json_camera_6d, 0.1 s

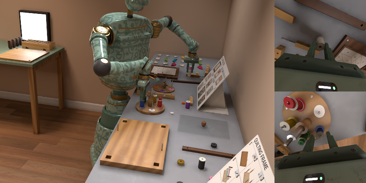R 32 37 1756, -7 92 38, -29 34 -89, 41. L 424 -165 2352, -7 92 38, -100 -5 -5, 27. Base. Camera 778, 6 -92 -38
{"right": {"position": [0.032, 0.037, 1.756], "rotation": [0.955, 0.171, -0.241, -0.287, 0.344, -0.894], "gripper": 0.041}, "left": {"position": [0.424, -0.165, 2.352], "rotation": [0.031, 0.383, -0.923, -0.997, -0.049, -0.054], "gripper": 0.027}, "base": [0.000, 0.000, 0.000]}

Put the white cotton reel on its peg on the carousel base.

{"right": {"position": [0.033, 0.022, 1.720], "rotation": [0.953, 0.175, -0.249, -0.296, 0.342, -0.892], "gripper": 0.041}, "left": {"position": [0.425, -0.203, 2.326], "rotation": [0.030, 0.384, -0.923, -0.997, -0.052, -0.054], "gripper": 0.022}, "base": [0.000, 0.000, 0.000]}
